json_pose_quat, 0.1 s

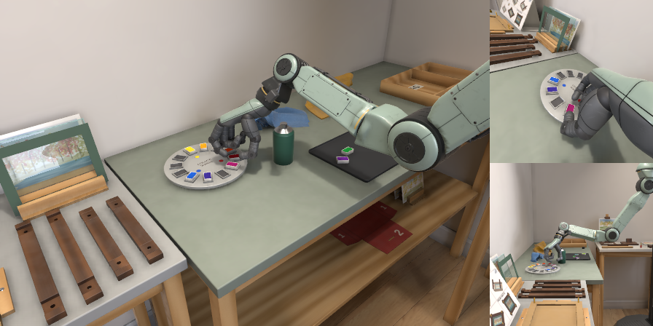R 728 19 40, -11 32 -94, 95 31 0, 18, tips 22 30 129, 23 81 131, 8 53 89, -13 49 80. Base. Camera 162 601 530, 57 -63 -53, -76 -65 -5
{"arm": {"position": [0.728, 0.019, 0.040], "rotation": [0.142, -0.581, -0.795, -0.101], "gripper": 0.018, "thumb": [0.022, 0.030, 0.129], "index": [0.023, 0.081, 0.131], "middle": [0.008, 0.053, 0.089], "ring": [-0.013, 0.049, 0.080]}, "base": [0.000, 0.000, 0.000]}

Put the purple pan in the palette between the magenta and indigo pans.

{"arm": {"position": [0.703, 0.021, 0.063], "rotation": [0.103, -0.575, -0.804, -0.108], "ring": [-0.013, 0.049, 0.079]}}
